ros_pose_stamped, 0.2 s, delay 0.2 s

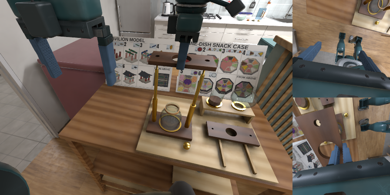R 463 5 331, 0 0 -100, -100 0 0, 10. L 297 190 366, 0 0 -100, 0 -100 0, 110. Base. Camera 112 20 491, 75 18 -64, 23 -97 0
right_pose: {position: {x: 0.4628, y: 0.0051, z: 0.3314}, orientation: {x: 0.707, y: -0.707, z: 0.000, w: 0.000}}
right_gripper: {position: 0.0102}
left_pose: {position: {x: 0.2970, y: 0.1899, z: 0.3659}, orientation: {x: 1.000, y: 0.000, z: 0.000, w: 0.000}}
left_gripper: {position: 0.1100}
base: {forward: 0.0000, left: 0.0000, turn_left: 0.000}

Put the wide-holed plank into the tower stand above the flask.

right_pose: {position: {x: 0.4643, y: 0.0048, z: 0.3179}, orientation: {x: 0.704, y: -0.710, z: 0.002, w: -0.004}}
right_gripper: {position: 0.0006}
base: {forward: 0.0001, left: 0.0000, turn_left: 0.000}
